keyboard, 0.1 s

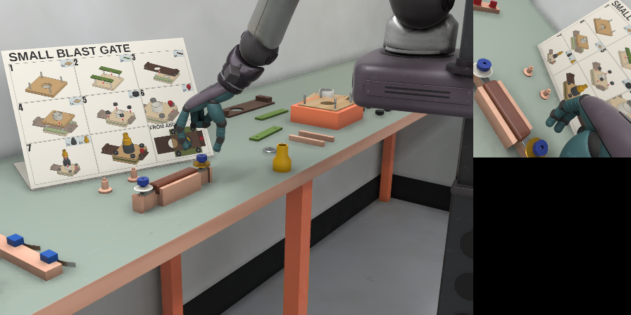R -74 360 1143, -2 100 0, -97 -2 25, 50, tips 15 14 124, 24 79 125, 6 79 125, -10 40 66, -21 39 59. Base. Camera 448, 0 32 95, 100 0 0

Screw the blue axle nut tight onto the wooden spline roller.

> d5 r9 i1 q3 j4 x1
